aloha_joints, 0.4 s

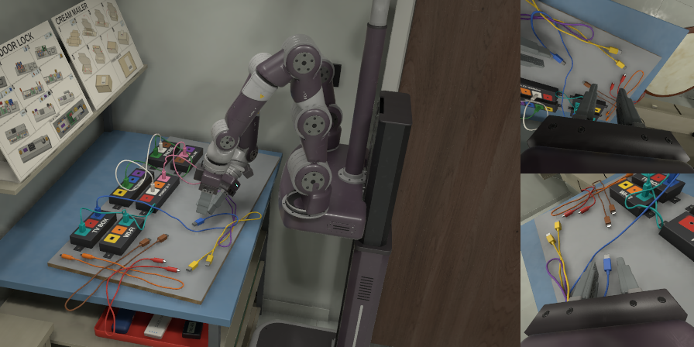R joints -26 15 62 100 145 50 1, 377 72 65, 40 68 -61, 87 -50 1, 36. L joints 17 5 -3 146 8 19 -19, 331 262 203, 24 2 -97, -10 100 0, 36. Torso joints 751. Base. Camera -19 1512 1074, 14 -85 -51, -98 -19 6
[0.300, 0.079, -0.044, 2.540, 0.140, 0.334, -0.328, 0.38, -0.445, 0.263, 1.083, 1.749, 2.528, 0.880, 0.020, 0.38, 0.751, 0.000, 0.000, 0.000]

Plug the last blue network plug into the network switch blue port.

[0.300, 0.090, -0.061, 2.550, 0.140, 0.330, -0.328, 0.38, -0.527, 0.289, 1.240, 1.530, 2.646, 0.844, 0.039, 0.26, 0.752, 0.000, 0.000, 0.000]
